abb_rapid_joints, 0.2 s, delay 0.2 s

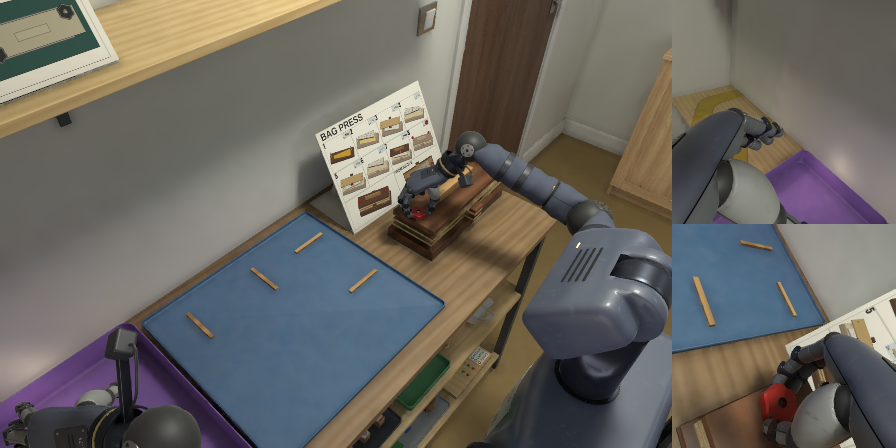R joints 46 67 -30 86 89 -73 -28, 557 -428 122, -1 1 -100, 81 58 0, 30, tips 14 23 124, 24 68 125, 5 69 125, -10 42 56, -22 42 51. L joints 92 82 -51 111 62 -82 99, 534 447 421, 69 -33 -65, -48 -87 -7, 96, tips 15 12 123, 21 -106 124, 4 -106 125, -13 -107 122, -28 -104 102. Torso joints 623. Camera 66 488 1029, 47 -56 -68, -77 -64 -1
T_ROB_R: MoveAbsJ [46.0,66.7,-30.4,85.6,89.5,-73.4,-28.0], vmax, fine, tool0;
T_ROB_R: g_MoveTo 30.4;
T_ROB_R: Set_thumb [13.7,23.3,124.4];
T_ROB_R: Set_index [23.7,68.0,125.5];
T_ROB_R: Set_middle [4.9,69.3,125.1];
T_ROB_R: Set_ring [-10.2,42.3,56.3];
T_ROB_R: Set_little [-21.9,41.7,51.1];
T_ROB_L: MoveAbsJ [91.8,81.9,-51.5,111.1,62.5,-81.9,99.4], vmax, fine, tool0;
T_ROB_L: g_MoveTo 96.0;
T_ROB_L: Set_thumb [15.0,12.0,123.1];
T_ROB_L: Set_index [21.1,-105.6,124.2];
T_ROB_L: Set_middle [4.0,-106.2,125.3];
T_ROB_L: Set_ring [-12.6,-106.9,121.5];
T_ROB_L: Set_little [-28.2,-104.4,102.2];
Set_torso [622.7];

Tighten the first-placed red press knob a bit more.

T_ROB_R: MoveAbsJ [45.3,67.5,-30.4,87.3,87.8,-71.9,-24.2], vmax, fine, tool0;
T_ROB_R: g_MoveTo 15.8;
T_ROB_R: Set_thumb [19.5,68.3,103.4];
T_ROB_R: Set_index [20.5,43.6,116.6];
T_ROB_R: Set_middle [4.9,48.0,116.0];
T_ROB_R: Set_ring [-10.6,42.6,56.0];
T_ROB_R: Set_little [-21.6,41.9,50.9];
